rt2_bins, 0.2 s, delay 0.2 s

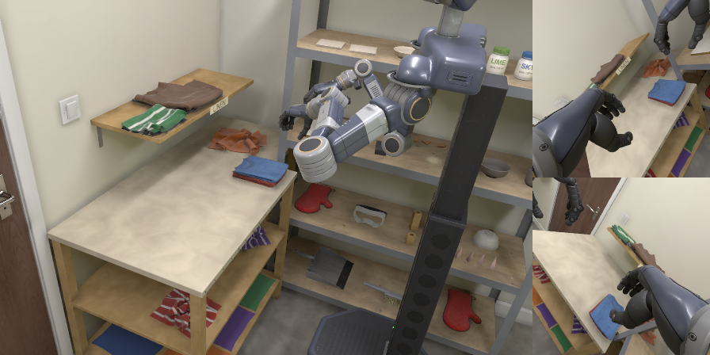R 435 -190 1192, 23 11 -97, 88 40 25, 40, tips 15 19 124, 21 74 125, 4 74 126, -13 75 122, -28 77 109. L 430 48 1201, 23 -12 -97, -85 46 -26, 40, tips 15 -19 124, 21 -74 125, 4 -75 125, -13 -75 122, -28 -77 109. Base. Camera 3 1402 1837, 31 -81 -50, -92 -40 7

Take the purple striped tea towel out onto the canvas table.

0 128 128 109 128 128 128 148 128 128 128 128 128 128 128 128 128 128 128 128 128 128 128 128 128 110 128 128 128 147 128 128 128 128 128 128 128 128 128 128 128 128 128 128 128 128 128 128
